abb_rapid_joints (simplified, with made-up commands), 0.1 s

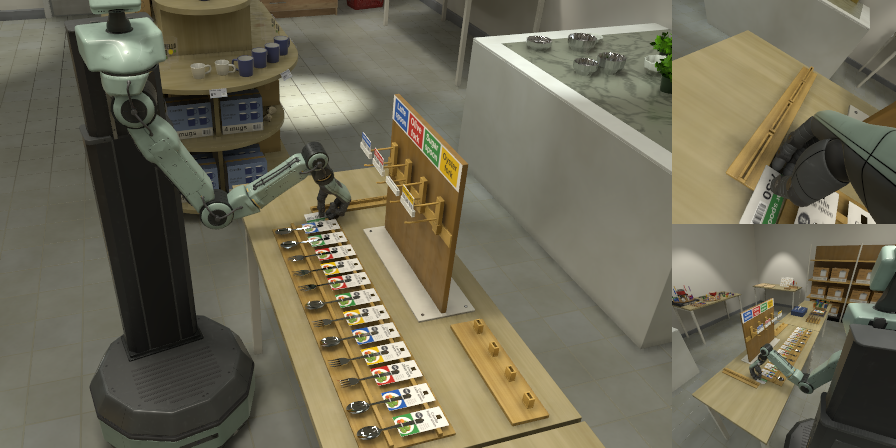R joints -76 22 100 10 -101 2, 148 547 24, -20 -24 -95, 13 95 -27, 7, tips 19 43 149, 31 69 150, 8 69 150, -13 49 79. Torso joints 571. Base. Camera 1784 -286 1201, -74 39 -55, 46 89 2
MoveAbsJ [-76.4,21.9,100.3,9.8,-101.2,1.9], v10, fine, tool0;
g_MoveTo 7.0;
Set_thumb [19.4,42.9,149.0];
Set_index [30.6,69.0,149.5];
Set_middle [8.2,69.0,149.7];
Set_ring [-13.5,48.6,79.4];
Set_torso [571.4];
Set_base [0.0,0.0,0.0];

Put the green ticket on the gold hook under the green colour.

MoveAbsJ [-76.4,19.9,103.5,9.9,-102.6,2.0], v150, fine, tool0;
Set_thumb [18.8,42.6,149.4];
Set_index [31.3,68.5,150.1];
Set_middle [8.2,68.3,149.9];
Set_ring [-13.5,48.6,79.5];
